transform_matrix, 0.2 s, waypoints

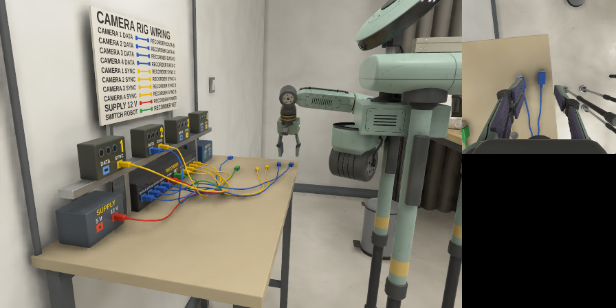R 444 -369 71, -3 -27 -96, -99 11 0, 56. Base. Camera 336 999 381, 25 -94 -23, -97 -26 0
matrix: -0.100 -0.994 -0.033 0.444 -0.956 0.105 -0.272 -0.369 0.274 0.004 -0.962 0.071; gripper: 0.056
base: 0.000 0.000 0.000

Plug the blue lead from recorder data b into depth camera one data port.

matrix: -0.128 -0.991 -0.037 0.436 -0.953 0.133 -0.271 -0.376 0.273 0.001 -0.962 0.062
